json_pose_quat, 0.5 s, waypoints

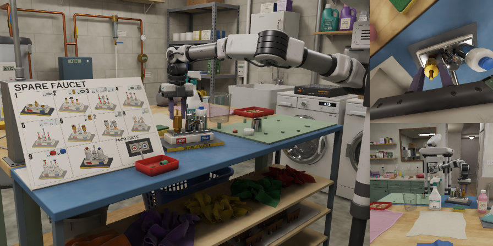R 687 439 978, 0 0 -100, -23 -97 1, 34. Base. Camera -339 1082 1208, 82 -54 -21, -55 -84 1
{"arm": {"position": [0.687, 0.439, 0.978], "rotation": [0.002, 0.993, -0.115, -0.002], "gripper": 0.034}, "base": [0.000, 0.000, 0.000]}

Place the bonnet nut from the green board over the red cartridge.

{"arm": {"position": [0.687, 0.439, 0.969], "rotation": [0.001, 0.993, -0.117, -0.002], "gripper": 0.000}}
